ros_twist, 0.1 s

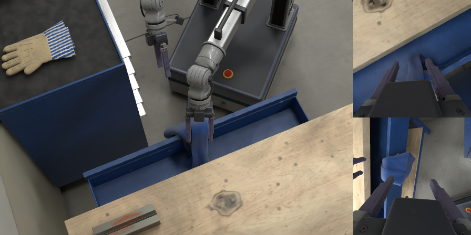R 614 -44 957, 50 31 -81, -55 -61 -57, 80. L 798 161 940, 45 17 -88, 35 -94 0, 59. Camera 1436 458 2708, -35 -20 -91, -39 92 -6

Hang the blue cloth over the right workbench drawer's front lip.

right_twist: {linear: {x: 0.000, y: 0.000, z: 0.000}, angular: {x: 0.00, y: 0.00, z: 0.00}}
right_gripper: {position: 0.080}
left_twist: {linear: {x: -0.157, y: 0.023, z: 0.064}, angular: {x: 0.17, y: -0.44, z: -0.25}}
left_gripper: {position: 0.073}
